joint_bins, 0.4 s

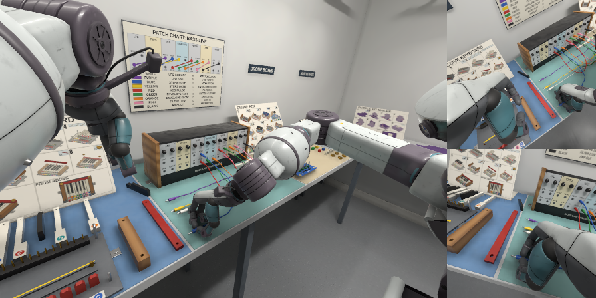R joints 131 20 -99 123 50 -78 122, 615 176 -2, -1 34 -94, 100 -8 -4, 0, tips 24 45 132, 28 69 135, 9 54 88. L joints 150 75 -86 115 100 -86 38, 621 344 239, -23 -15 -96, -97 13 22, 8, tips 24 -38 133, 26 -79 136, 8 -54 93. Torso joints 281. Base. Camera 226 441 450, 70 -62 -36, -64 -76 7

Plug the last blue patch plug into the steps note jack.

131 129 132 129 134 126 126 1 128 128 128 128 128 128 128 128 128 128 128 128 128 128 128 128 16 128 128 128 128 128 128 128 128 128 128 128 128 128
